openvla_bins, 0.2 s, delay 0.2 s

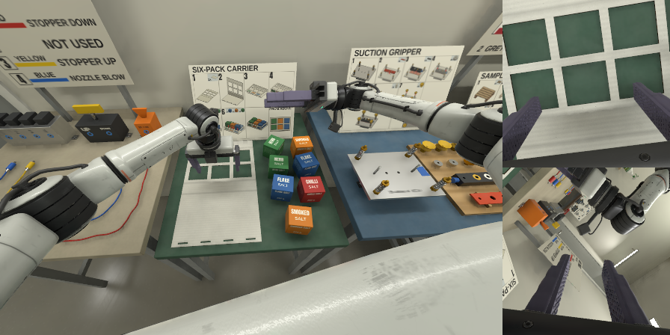R 52 -192 525, -100 5 -4, 4 7 -100, 45. L -120 3 668, -1 44 90, 100 -5 4, 128. Base. Head -15 52. Camera 577, 0 -62 -79

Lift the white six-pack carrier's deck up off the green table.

128 128 128 128 128 128 90 128 133 138 128 128 128 255 128 128 128 128 128
